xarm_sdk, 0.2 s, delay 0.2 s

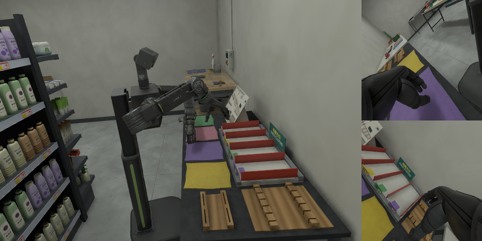R 358 -441 377, 0 0 -100, 100 0 0, 81, tips 13 -10 103, 18 89 104, 3 90 105, -11 90 102, -24 88 86. L 296 -39 71, 0 0 -100, 27 96 0, 15, tips 12 -25 105, 18 -53 106, 3 -53 105, -11 -53 102, -23 -55 92. Base. Camera 25 -1407 782, 15 92 -37, 97 -20 -10
right.set_servo_cartesian([358.3, -441.5, 376.9, -179.9, 0.0, 90.0])
right.set_gripper_position(850)
right.move_thumb(12.5, -10.4, 103.3)
right.move_index(17.8, 89.0, 104.3)
right.move_middle(3.3, 89.6, 105.3)
right.move_ring(-10.5, 89.9, 102.2)
right.move_little(-23.7, 87.8, 85.8)
left.set_servo_cartesian([296.2, -38.9, 71.0, -180.0, -0.1, 164.2])
left.set_gripper_position(161)
left.move_thumb(12.4, -25.1, 104.8)
left.move_index(17.8, -53.0, 105.7)
left.move_middle(3.3, -52.9, 105.0)
left.move_ring(-10.6, -53.0, 101.7)
left.move_little(-23.3, -55.1, 91.5)
base.move(0.0, 0.0, 0.0)

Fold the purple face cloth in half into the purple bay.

right.set_servo_cartesian([358.8, -441.9, 376.5, -179.9, 0.0, 90.0])
left.set_servo_cartesian([295.5, -48.3, 71.3, -179.9, -0.1, 163.5])
left.move_index(17.9, -52.9, 105.7)
left.move_ring(-10.6, -53.1, 101.7)
base.move(-0.1, 3.6, 0.5)
